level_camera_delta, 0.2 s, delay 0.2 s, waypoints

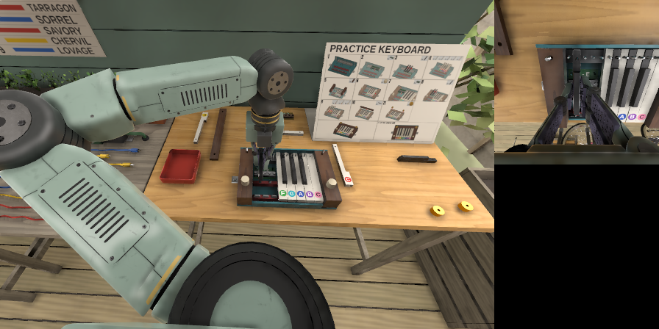R 39 425 353, 0 100 -1, 100 0 -4, 12. Base. Camera 497, 0 78 62, 100 0 0

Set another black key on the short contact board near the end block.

R500509500501500500489 B500501500
